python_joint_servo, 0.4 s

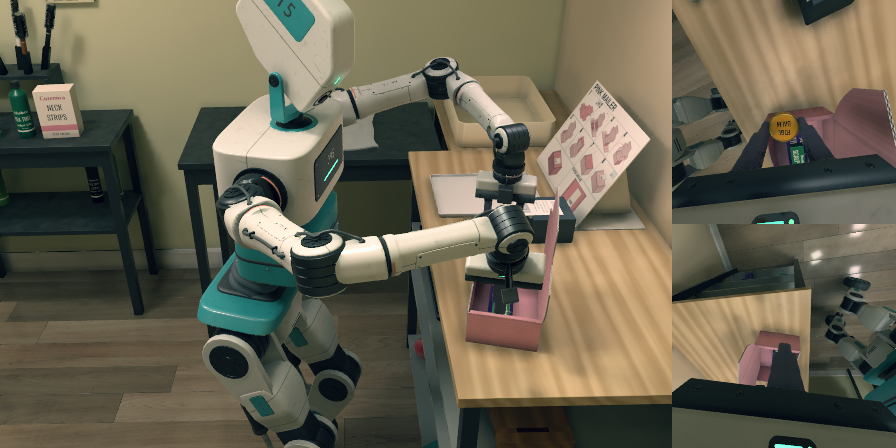R joints 106 47 -99 75 -58 84 -64, 540 -222 200, -1 42 -91, -100 -3 0, 0. L joints 106 26 -108 84 -74 82 -34, 513 128 123, -1 0 -100, 100 3 -1, 52. Torso joints 339. Base. Camera 563 -1318 1031, -25 82 -52, 96 28 -3
right.servo_j([1.846, 0.814, -1.723, 1.306, -1.012, 1.471, -1.114])
right.gripper.move(0.000)
left.servo_j([1.858, 0.450, -1.877, 1.461, -1.284, 1.434, -0.590])
left.gripper.move(0.052)
torso.move(0.339)
base.move(0.000, 0.000, 0.000)

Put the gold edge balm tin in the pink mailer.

right.servo_j([1.846, 0.813, -1.722, 1.305, -1.011, 1.472, -1.113])
left.servo_j([1.757, 0.255, -1.901, 1.276, -1.308, 1.356, -0.578])
left.gripper.move(0.046)
